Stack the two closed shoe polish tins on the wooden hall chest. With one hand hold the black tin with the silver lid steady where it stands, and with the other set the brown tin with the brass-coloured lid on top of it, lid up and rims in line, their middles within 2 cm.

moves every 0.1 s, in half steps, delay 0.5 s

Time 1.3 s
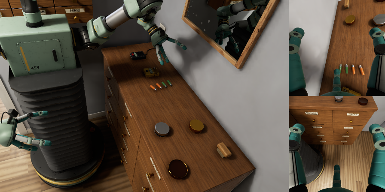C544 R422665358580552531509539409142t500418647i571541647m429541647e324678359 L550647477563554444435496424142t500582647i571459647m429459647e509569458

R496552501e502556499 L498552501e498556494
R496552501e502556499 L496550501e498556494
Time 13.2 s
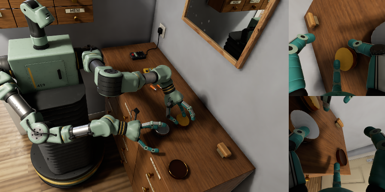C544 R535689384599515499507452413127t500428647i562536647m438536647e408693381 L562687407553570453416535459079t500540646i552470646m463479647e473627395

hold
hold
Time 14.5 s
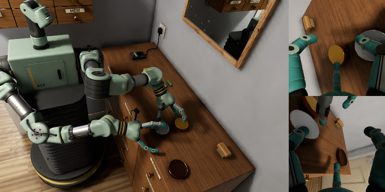C544 R535689384599515499507452413127t500428646i562536647m438536647e408693381 L557687405555570455418535455095t500556646i549472646m453473647e468628394

L534512515499476498500
L529524508
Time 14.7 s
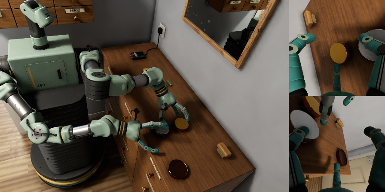C544 R535689384599515499507452412127t500428646i562536647m438536647e408693381 L560687406558571459421535449104t500560646i552470646m448470646e468629393

L522536502
L515540499500498500500
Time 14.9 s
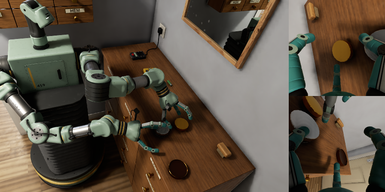C544 R535689384599515499507452412127t500428647i562536647m438536647e408693381 L563687408561571465427535442105t500560646i552470646m448470646e468631393

L510536498
L506530498
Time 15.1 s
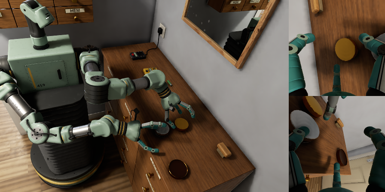C544 R535689384599515499507452412127t500428647i562536647m438536647e408693381 L566687409565571472433536435105t500561646i552470646m448470647e468633392

L504522499
L500514500
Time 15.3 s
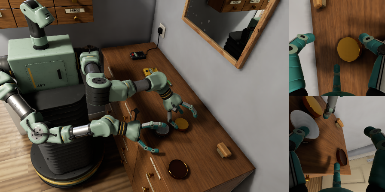C544 R535689384599515499507452412127t500428647i562536647m438536647e408693381 L569688411566570475436535431105t500561646i552470646m448470647e469635392

hold
hold
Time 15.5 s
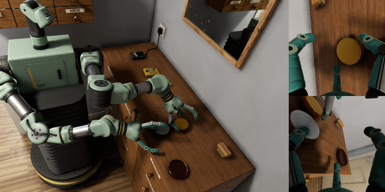C544 R535689384599515499507452412127t500428647i562536647m438536647e408693381 L571692410567571475437535431105t500561646i552470646m448470647e471638392

hold
Lt500486500m508505500
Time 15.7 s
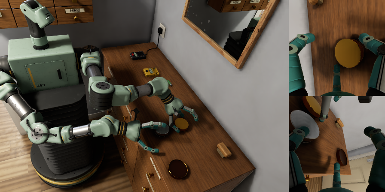C544 R535689384599515499507452412127t500428647i562536647m438536647e408693381 L572695410566571476437535431105t500561646i552470646m448470647e472640392

Lt500485500m510506500
Lt500487500m510506500
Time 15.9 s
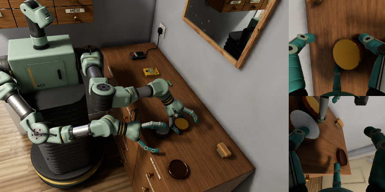C544 R535689384599515499507452412127t500428647i562536647m438536647e408693381 L572697410567571476437535431105t500561646i552470646m448470647e472641391

Lt500493500m508504501
Lt500494499m507504500
Lt500491498m507505500
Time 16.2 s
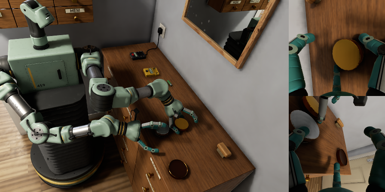C544 R535689384599515499507452412127t500428647i562536647m438536647e408694381 L572697410567571476437535431105t500560646i552470646m448470647e472642391

Lt500490498
Lt500489498
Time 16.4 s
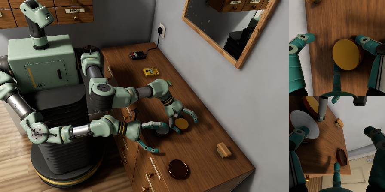C544 R535689384599515499507452412127t500428647i562536647m438536647e408694381 L572697410567571476437535431094t500550647i552470646m453473647e472642391

Lt500490499
Lt500492500
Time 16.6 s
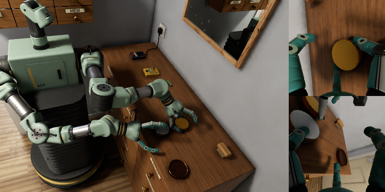C544 R535689384599515499507452412127t500428647i562536647m438536647e408694381 L572697410567571476437535431089t500547647i552470646m456474647e472642391

hold
hold
